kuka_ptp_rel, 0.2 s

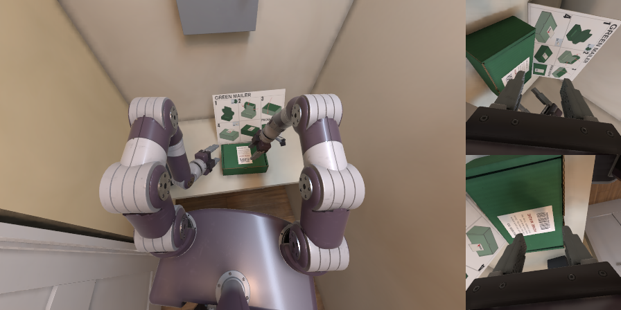R joints -8 37 23 86 -143 -38 57, 475 -47 1009, -4 37 -93, -98 -18 -3, 60. L joints 7 17 53 123 -28 -76 -81, 422 129 1052, 82 -37 -44, 50 8 86, 60. Torso joints 827. Base. Camera 11 8 1690, 54 5 -84, 10 -100 0

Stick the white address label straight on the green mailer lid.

R: PTP_REL {A1 3.35, A2 -2.27, A3 -1.65, A4 0.78, A5 -2.99, A6 -3.67, A7 0.33}
L: PTP_REL {A1 1.36, A2 -0.48, A3 -0.29, A4 0.49, A5 -1.29, A6 0.39, A7 -0.13}
